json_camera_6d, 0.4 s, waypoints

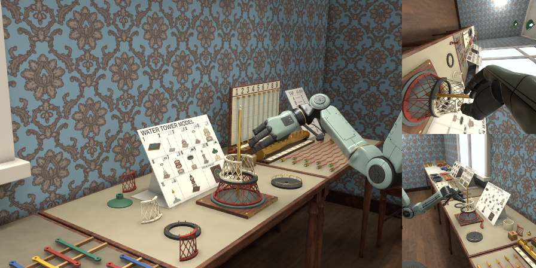R 203 46 1518, -66 55 51, -61 1 -79, 24, tips 19 35 149, 31 77 150, 8 78 150, -14 49 80. Base. Camera 1348, 1 -98 -22
{"arm": {"position": [0.203, 0.046, 1.518], "rotation": [0.444, 0.835, -0.325, -0.608, 0.014, -0.794], "gripper": 0.024, "thumb": [0.019, 0.035, 0.149], "index": [0.031, 0.077, 0.150], "middle": [0.008, 0.078, 0.150], "ring": [-0.014, 0.049, 0.080]}, "base": [0.000, 0.000, 0.000]}

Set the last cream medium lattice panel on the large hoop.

{"arm": {"position": [0.182, 0.072, 1.465], "rotation": [0.365, 0.730, -0.578, -0.766, -0.118, -0.632], "gripper": 0.024, "thumb": [0.019, 0.035, 0.149], "index": [0.030, 0.077, 0.150], "middle": [0.008, 0.078, 0.150], "ring": [-0.014, 0.049, 0.078]}, "base": [0.000, 0.000, 0.000]}
